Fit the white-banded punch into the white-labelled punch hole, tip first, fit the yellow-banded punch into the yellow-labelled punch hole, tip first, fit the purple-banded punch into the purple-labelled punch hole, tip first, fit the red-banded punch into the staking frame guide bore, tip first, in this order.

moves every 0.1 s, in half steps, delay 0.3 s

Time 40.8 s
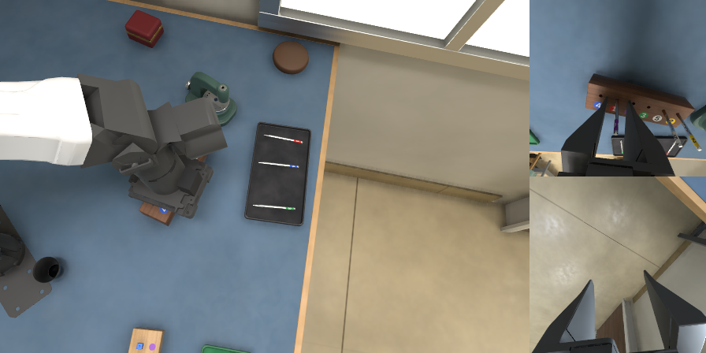C571 R565622205500600501438499578075 L469639292519598495532498595025

hold
L494488497497498504500
L486476496497500508500
L486458498497502506500
L488448500499504504500
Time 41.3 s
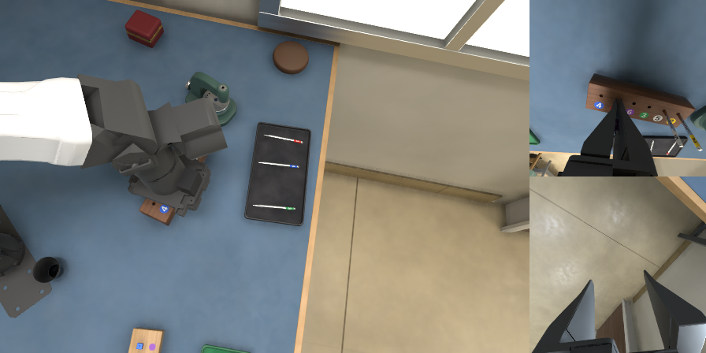C571 R565622205500600501438499578075 L469639292519598495533498595004

L501454518500506500500
L515472535500506498500
L520494540500504498500
L520512529500502498500
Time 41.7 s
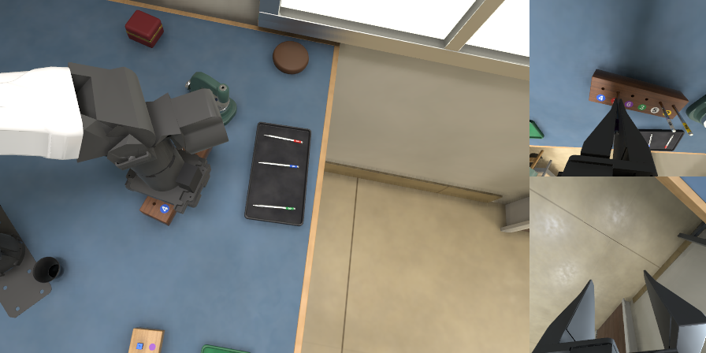C571 R565622205500600501438499578075 L469633293519598495533498594004

L512514514
L507510505498502498500
hold
L502504500498502500500
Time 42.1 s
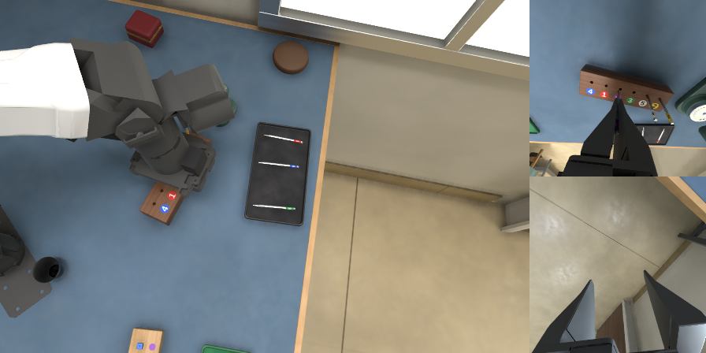C571 R565622205500600501438499578075 L471633298519598496533498594004

hold
hold
hold
hold
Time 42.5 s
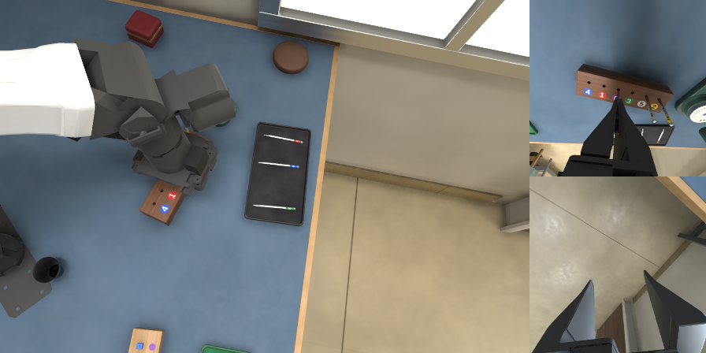C571 R565622205500600501438499578075 L471633298519598496533498594004

L504502499500506500500
L506504499498510500500
L504508499498510502500
L504510499
L503510496498506502500
hold
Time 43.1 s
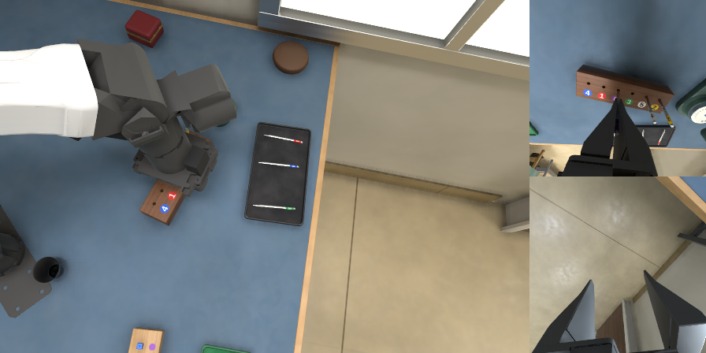C571 R565622205500600501438499578075 L472634298519598495534498594004

hold
hold
L502502498
hold
